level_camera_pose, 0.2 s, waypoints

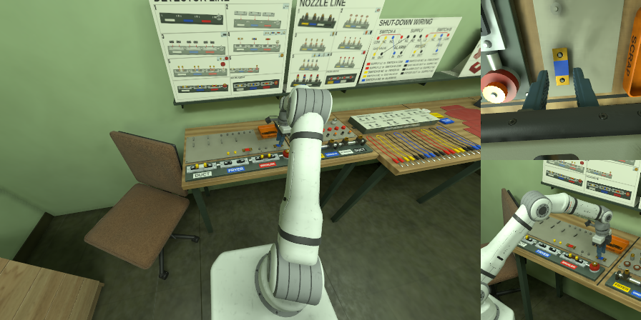R 226 588 721, 0 100 1, -20 -1 98, 31. Camera 627, 0 72 69, 100 0 0
R556647430500600501480499598031

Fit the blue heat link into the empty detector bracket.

R556651431
